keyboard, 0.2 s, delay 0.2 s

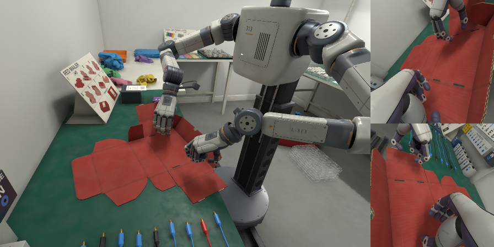R -41 434 660, 0 100 0, -19 0 -98, 39, tips 15 20 124, 21 74 126, 4 75 126, -12 75 122, -28 77 109. L 81 442 483, -7 100 1, 98 7 -18, 28, tips 16 -17 107, 16 -77 108, 6 -44 75, -10 -40 66, -21 -39 60. Base. Camera 496, 3 52 85, 100 -6 0

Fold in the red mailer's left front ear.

R> a1 f10 L> d1
